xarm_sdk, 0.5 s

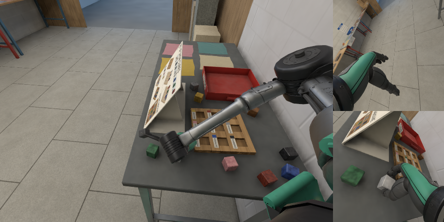R 358 -219 39, 0 1 -100, 62 -78 -1, 34, tips 15 19 124, 23 69 125, 7 69 125, -10 41 58, -21 40 53. L 431 444 332, 0 0 -100, -100 0 0, 96, tips 15 12 123, 21 -106 124, 4 -106 125, -13 -107 122, -28 -104 102. Base. Head -25 42. Camera 96 -35 572, 64 -31 -70, -42 -91 2
right.set_servo_cartesian([358.2, -218.6, 38.5, -179.5, -0.1, 38.6])
right.set_gripper_position(303)
right.move_thumb(15.3, 19.4, 124.0)
right.move_index(23.2, 68.6, 125.1)
right.move_middle(6.5, 68.6, 124.9)
right.move_ring(-9.5, 40.6, 58.3)
right.move_little(-21.3, 40.1, 52.9)
left.set_servo_cartesian([431.1, 443.7, 332.2, 179.8, -0.1, -90.1])
left.set_gripper_position(850)
left.move_thumb(15.0, 12.0, 123.1)
left.move_index(21.1, -105.6, 124.2)
left.move_middle(4.0, -106.2, 125.3)
left.move_ring(-12.6, -106.9, 121.5)
left.move_little(-28.2, -104.4, 102.2)
base.move(0.0, 0.0, 0.0)
head.move(-25.0, 42.0)

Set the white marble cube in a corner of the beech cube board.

right.set_servo_cartesian([354.6, -262.4, 81.7, -179.7, -0.2, 43.0])
right.set_gripper_position(171)
right.move_thumb(17.2, 46.7, 116.4)
right.move_index(21.7, 54.2, 120.9)
right.move_middle(5.9, 54.7, 119.9)
right.move_ring(-10.5, 41.8, 55.9)
right.move_little(-21.5, 41.7, 51.2)
left.set_servo_cartesian([430.8, 443.9, 332.3, 179.9, -0.1, -90.1])
base.move(-0.1, 0.0, 0.0)
